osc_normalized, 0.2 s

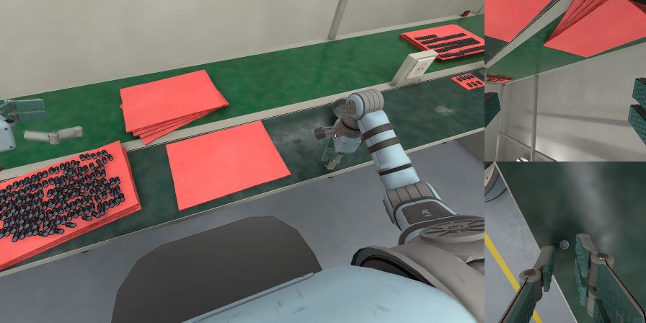R 378 -414 31, 0 0 -100, 92 -38 0, 21. L 529 240 270, 56 -66 -50, 75 66 -2, 120. Camera 88 -22 602, 54 -18 -82, -31 -95 0

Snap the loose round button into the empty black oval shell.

[-0.007, 0.005, -0.064, 0.002, 0.003, -0.145, 0.65, 0.000, 0.000, 0.000, 0.000, 0.000, 0.000, -1.00]
